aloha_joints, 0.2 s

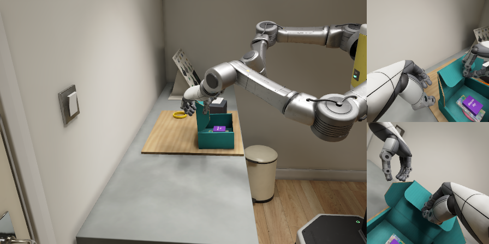R joints 88 37 -95 104 24 -67 103, 734 31 1044, 37 5 -93, 92 13 38, 0, tips 18 46 133, 25 55 136, 6 53 135, -11 56 131. L joints 56 48 -37 88 79 -59 28, 771 176 1050, -9 -47 -88, -94 34 -8, 29, tips 15 -28 134, 24 -73 135, 7 -73 135, -11 -74 131. Torso joints 744. Base. Camera 696 1272 1449, 11 -92 -38, -99 -11 -3
[0.981, 0.839, -0.653, 1.538, 1.373, -1.021, 0.493, 0.28, 0.015, -0.028, 0.134, 0.024, -0.073, 0.135, 0.007, -0.073, 0.135, -0.011, -0.074, 0.131, 1.540, 0.637, -1.665, 1.808, 0.417, -1.175, 1.806, 0.00, 0.018, 0.046, 0.133, 0.025, 0.055, 0.136, 0.006, 0.053, 0.135, -0.011, 0.056, 0.131, 0.744, 0.000, 0.000, 0.000]

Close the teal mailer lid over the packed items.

[0.981, 0.838, -0.653, 1.536, 1.374, -1.021, 0.491, 0.28, 0.015, -0.028, 0.134, 0.024, -0.073, 0.135, 0.007, -0.073, 0.135, -0.011, -0.074, 0.132, 1.539, 0.637, -1.665, 1.804, 0.417, -1.172, 1.805, 0.00, 0.018, 0.047, 0.132, 0.025, 0.053, 0.135, 0.006, 0.054, 0.135, -0.011, 0.056, 0.131, 0.744, 0.000, 0.000, 0.000]
